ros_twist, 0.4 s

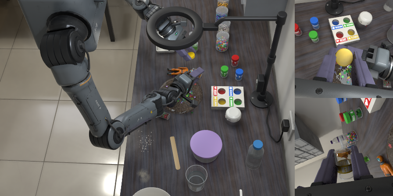R 422 103 99, 58 78 -22, -26 -8 -96, 28. L 383 119 202, 64 -29 -71, -41 -91 0, 31. Base. Camera 421 -1015 1498, -12 57 -81, 99 10 -8

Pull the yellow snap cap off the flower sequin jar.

right_twist: {linear: {x: 0.021, y: -0.024, z: -0.028}, angular: {x: -0.89, y: -1.19, z: 0.35}}
right_gripper: {position: 0.000}
left_twist: {linear: {x: 0.000, y: 0.000, z: 0.000}, angular: {x: 0.00, y: 0.00, z: 0.00}}
left_gripper: {position: 0.001}
cmd_vel: {linear: {x: 0.000, y: 0.000}, angular: {z: 0.000}}
